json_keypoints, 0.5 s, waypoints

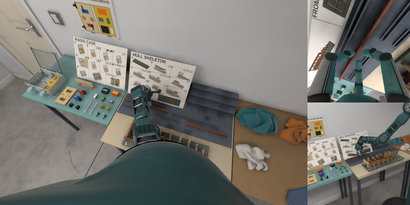R 585 147 849, 3 0 -100, -99 17 -3, 26, tips 0 -21 153, 19 11 153, -18 11 153. Base. Camera 98 11 1665, 52 9 -85, 16 -99 0
{"arm": {"points": [581.8, 147.0, 968.9, 607.9, 143.5, 849.6, 562.4, 151.3, 848.4], "thumb": [0.0, -21.1, 152.8], "index": [19.0, 11.0, 152.8], "middle": [-18.3, 10.6, 152.6]}, "base": [0.0, 0.0, 0.000]}

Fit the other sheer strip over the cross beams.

{"arm": {"points": [581.4, 147.1, 950.7, 607.8, 142.6, 831.5, 562.2, 150.4, 830.1], "index": [18.9, 10.9, 152.8], "middle": [-18.7, 10.3, 152.6]}}
